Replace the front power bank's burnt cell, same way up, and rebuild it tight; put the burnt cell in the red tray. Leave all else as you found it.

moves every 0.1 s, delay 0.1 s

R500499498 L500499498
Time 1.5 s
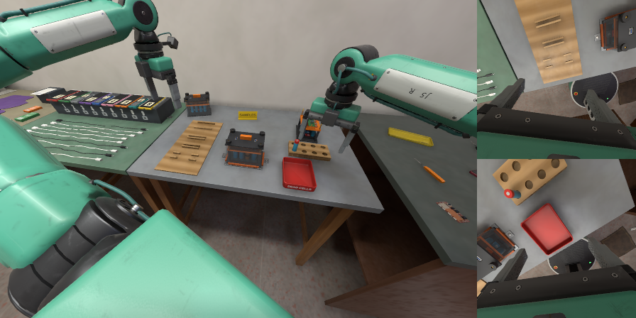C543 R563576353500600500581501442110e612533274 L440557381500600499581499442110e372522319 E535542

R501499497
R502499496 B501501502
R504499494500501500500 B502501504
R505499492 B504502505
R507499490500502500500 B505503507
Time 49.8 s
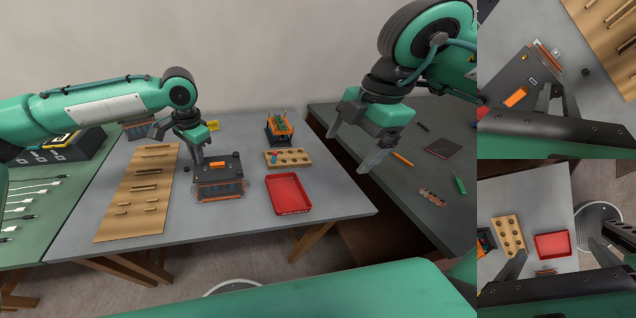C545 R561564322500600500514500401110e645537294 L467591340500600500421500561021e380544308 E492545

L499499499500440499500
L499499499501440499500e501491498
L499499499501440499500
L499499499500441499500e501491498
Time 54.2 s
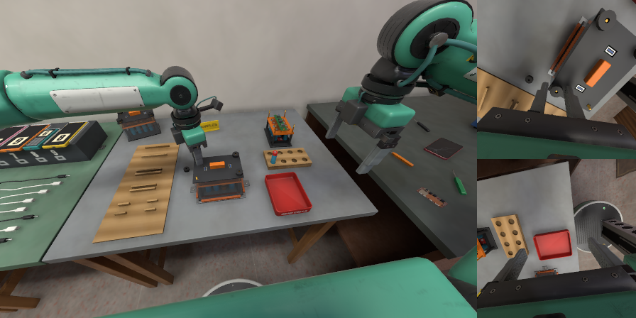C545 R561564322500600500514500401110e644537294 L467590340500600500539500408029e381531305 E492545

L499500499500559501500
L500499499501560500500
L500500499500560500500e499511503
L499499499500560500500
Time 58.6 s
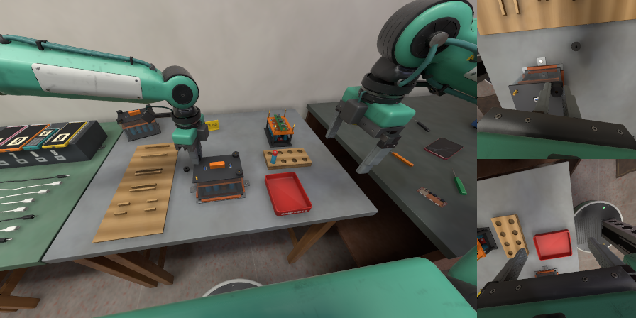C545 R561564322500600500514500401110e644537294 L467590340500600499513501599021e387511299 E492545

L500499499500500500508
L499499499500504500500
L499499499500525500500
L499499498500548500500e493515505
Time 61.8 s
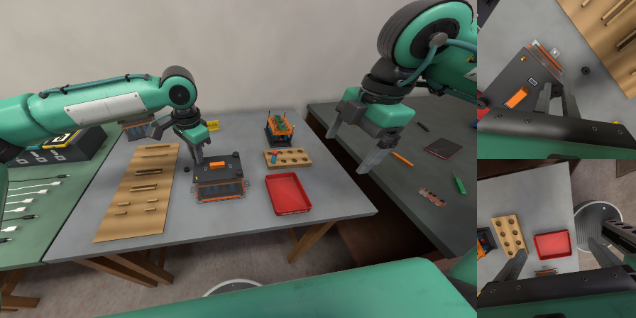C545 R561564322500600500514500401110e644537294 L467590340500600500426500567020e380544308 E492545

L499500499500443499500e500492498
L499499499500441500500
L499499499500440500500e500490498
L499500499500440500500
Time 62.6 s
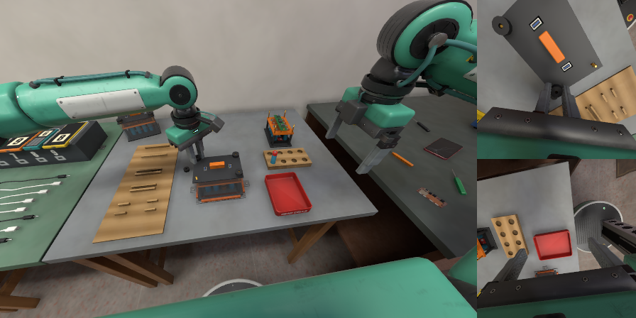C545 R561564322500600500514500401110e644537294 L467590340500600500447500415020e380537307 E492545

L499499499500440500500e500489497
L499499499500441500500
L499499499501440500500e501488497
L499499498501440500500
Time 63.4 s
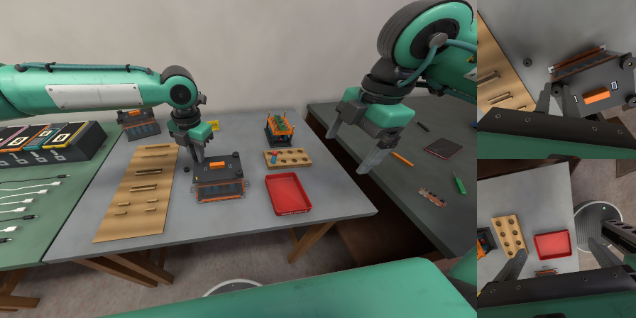C545 R561564322500600500514500401110e644537294 L467590340500600500594500467020e381526304 E492545

L499500498500440500500e504486496
L499500498500440499500
L499500498500440499500e505485495
L500499498500441499500
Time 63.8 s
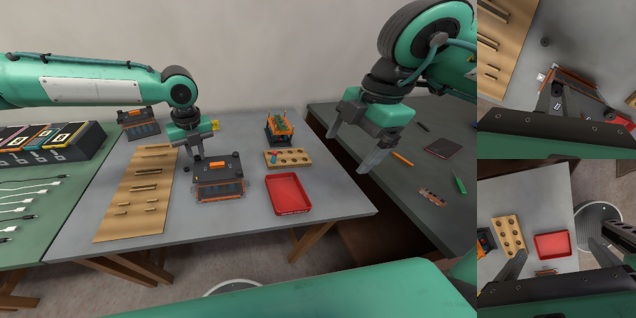C545 R561564322500600500514500401110e644537294 L467590340500600500584500554020e383520302 E492545

L500499498500440499500e507484496
L500499498500445499500
L500499498500465500500
L500500499500487500500
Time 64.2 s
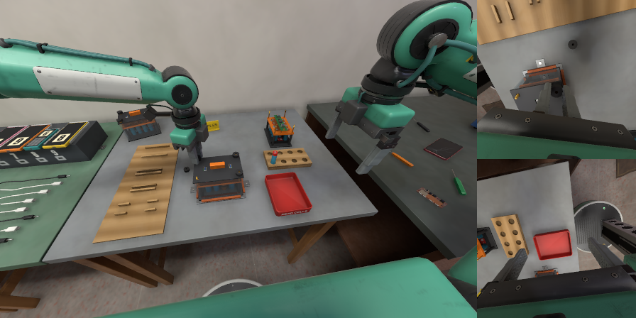C545 R561564322500600500514500401110e644537294 L467590340500600499518501598020e386513300 E492545

hold
hold
L500500499500501500510
hold
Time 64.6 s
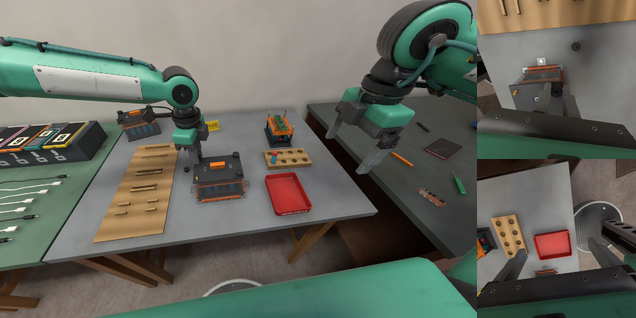C545 R561564322500600500514500401110e644537294 L467590340500600499512501599020e386512300 E492545

hold
hold
L499498499501504500500
L499499499501525500500e497506502
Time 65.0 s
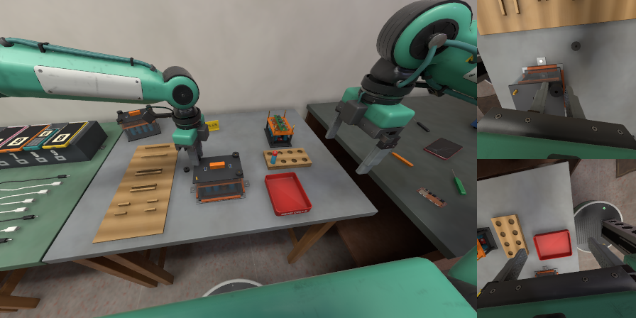C545 R561564322500600500514500401110e644537294 L467590340500600499514501599029e386513300 E492545

L499499499500547500500
L499499499500557500500e494518506
L498500499500559500500
L499500498500560500500e494517505
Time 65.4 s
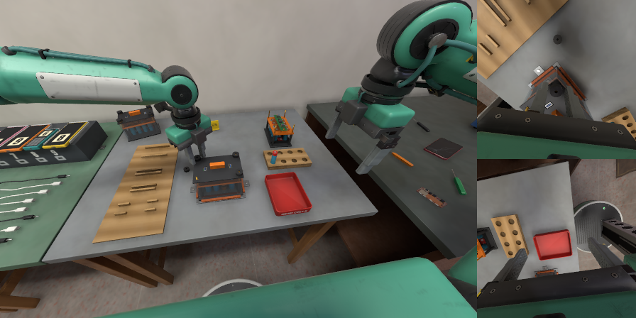C545 R561564322500600500514500401110e644537294 L467590340500600500574500568029e384517301 E492545

L499499498500560501500
L499499499500560501500
L500500499500559500500e498515505
L499500500500559500500
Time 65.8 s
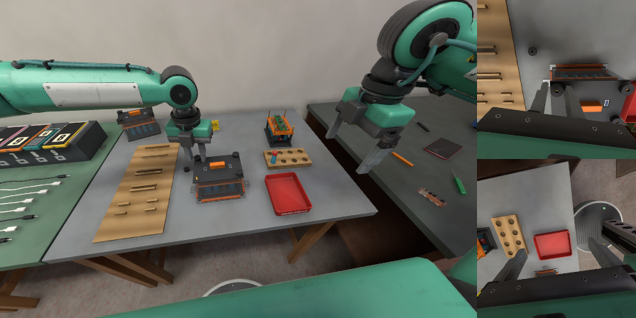C545 R561564322500600500514500401110e644537294 L467590340500600500599500484029e382524303 E492545

L499499499500560501500e497513504
L499499499500559501500
L500499499500559500500e499512504
L500500499500559500500
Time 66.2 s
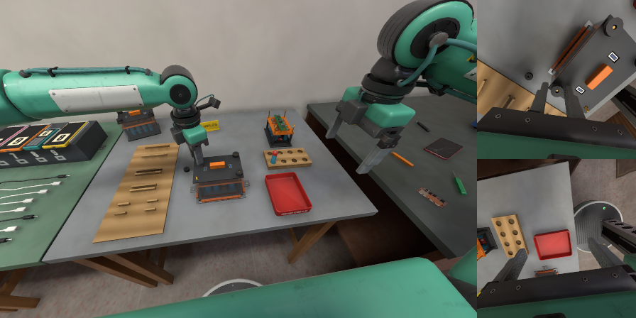C545 R561564322500600500514500401110e644537294 L467590340500600500549500413029e381530305 E492545

L499499499500560500500
L499500498500560501500e499511503
L499499499501559501500
L500499499501560500500e500510503
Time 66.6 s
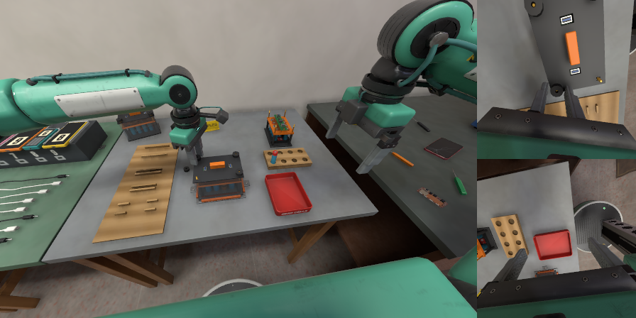C545 R561564322500600500514500401110e644537294 L467590340500600500463500407029e380535306 E492545

L499500499500559500500
L499500499500559500500
L499499499500560500500e500509502
L499499499500560501500
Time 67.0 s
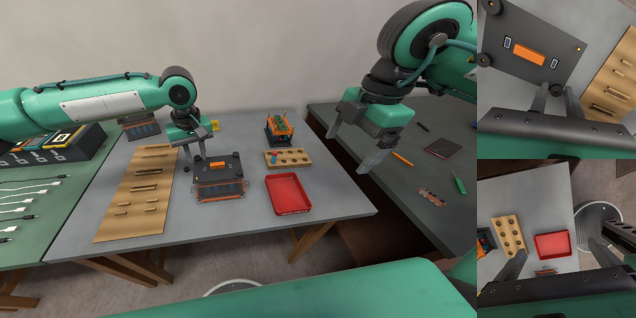C545 R561564322500600500514500401110e644537294 L467590340500600500408500461029e380540307 E492545

L500499498500559501500
L500499498500559500500e500509502
L499500499500556500470
L499499499500535500500
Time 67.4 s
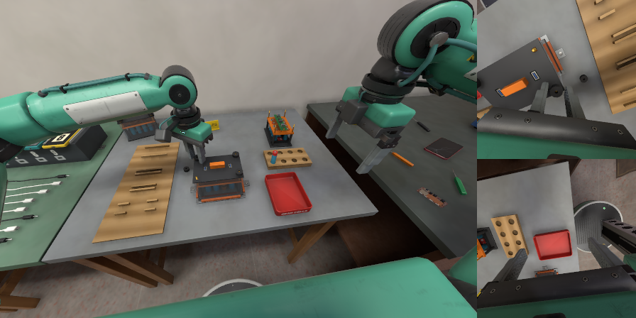C545 R561564322500600500514500401110e644537294 L467590340500600500418500557029e380544308 E492545

hold
hold
L499499499500496500500
L499499499500475500500e499496499
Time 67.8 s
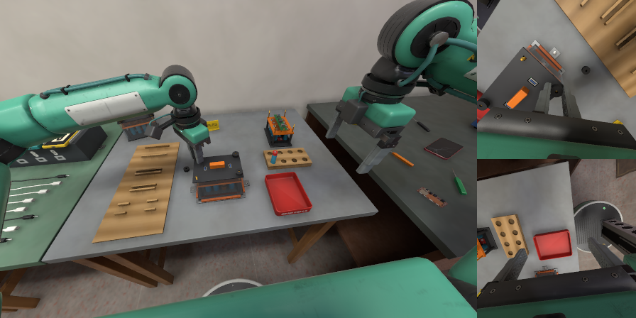C545 R561564322500600500514500401110e644537294 L467590340500600499430500572020e380545309 E492545

L499499499500453499500
L499499499500443499500e500491498
L499499499500441500500
L499499499501440500500
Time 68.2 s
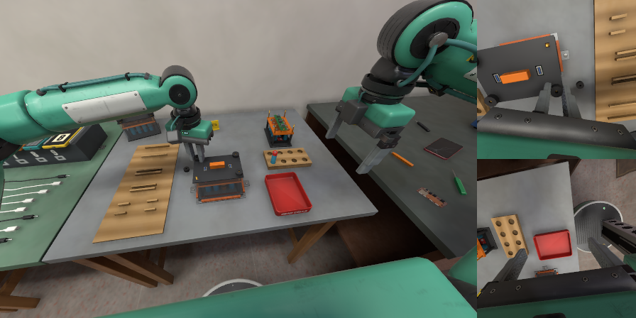C545 R561564322500600500514500401110e644537294 L467590340500600499401500511020e380542308 E492545

L499499499501440500500e500491498
L499499499500440499500
L499499499500440499500e500489497
L499499499501440499500
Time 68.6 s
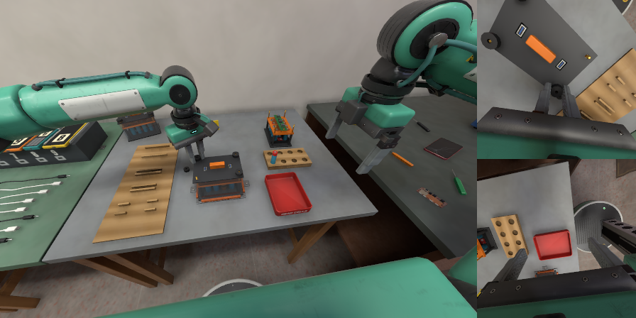C545 R561564322500600500514500401110e644537294 L467590340500600499429499429020e380539307 E492545

L499499499501440500500e500489497
L499499499500440500500
L499499499500441500500e501488497
L499499499500440500500
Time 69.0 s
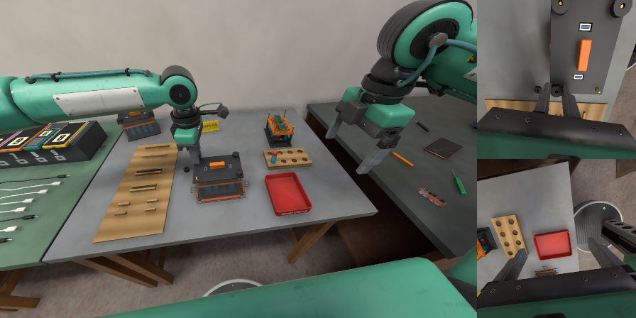C545 R561564322500600500514500401110e644537294 L467590340500600499512500401020e380534306 E492545

L499499499500440500500e502488497
L499499499500440499500
L499499499501440500500e502486496
L499499499500441500500
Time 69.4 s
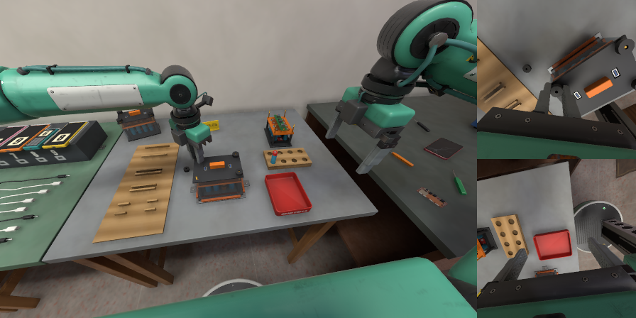C545 R561564322500600500514500401110e644537294 L467590340500600500585500448020e381528305 E492545

L499499499500441499500e503487496
L499499499500440499500
L499499499500441499500e504486496
L499499499501440500500
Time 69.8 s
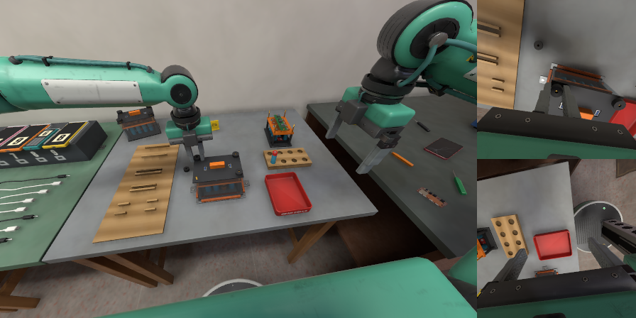C545 R561564322500600500514500401110e644537294 L467590340500600499594500534020e382522303 E492545

L499499499501441500500e506484495
L499499499501440499500
L499499499501443499500e507484495
L499499499500465500500
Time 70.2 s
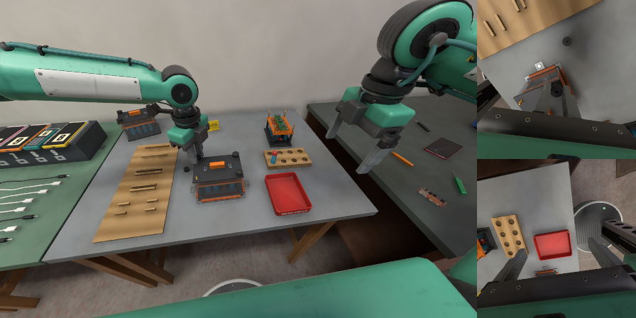C545 R561564322500600500514500401110e644537294 L467590340500600499543501590020e385515300 E492545

hold
hold
L499499499501500500500
hold
hold
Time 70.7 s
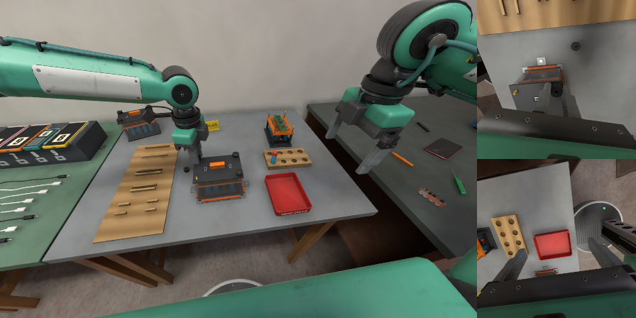C545 R561564322500600500514500401110e644537294 L467590340500600500513500599020e386512299 E492545

L499499499500500500510
L499499499500500500509
hold
hold
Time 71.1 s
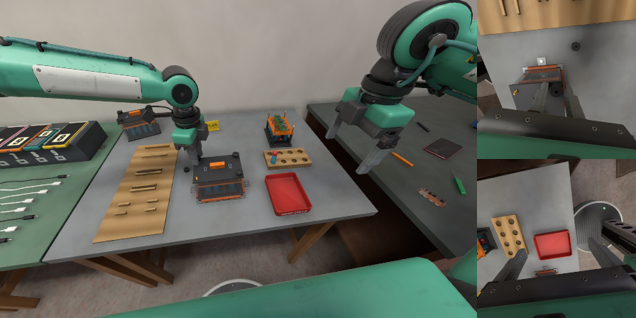C545 R561564322500600500514500401110e644537294 L467590340500600499513501599029e386512300 E492545

L500500499501504500500
L500500499500525500500
L499499499500547500500e494515505
L498499499500558500500
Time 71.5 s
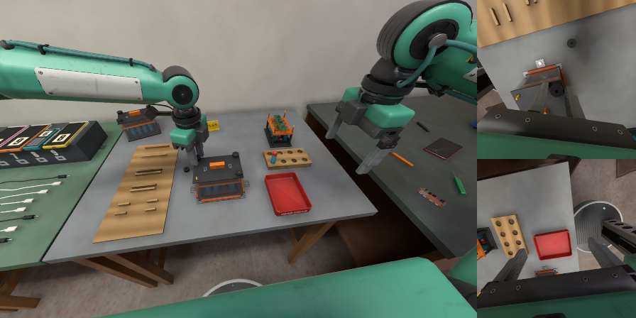C545 R561564322500600500514500401110e644537294 L467590340500600499537501593029e385514300 E492545

L499499498500560500500e495518506
L499500499500560500500
L500500499500560500500e495516505
L499499499500560500500
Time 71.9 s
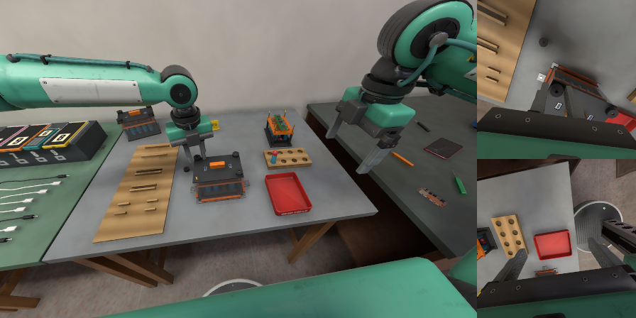C545 R561564322500600500514500401110e644537294 L467590340500600500596500529029e383521302 E492545

L499499499500560501500e498514505
L499500499501559501500
L499499499500559500500e498513504
L499499499500559500500
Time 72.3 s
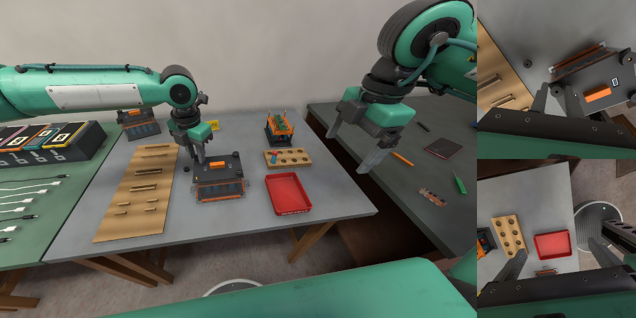C545 R561564322500600500514500401110e644537294 L467590340500600500582500443029e381527304 E492545

L499499499500560500500
L500500498500560501500e501512505
L500500499500559501500
L500499499501560500500e499511503
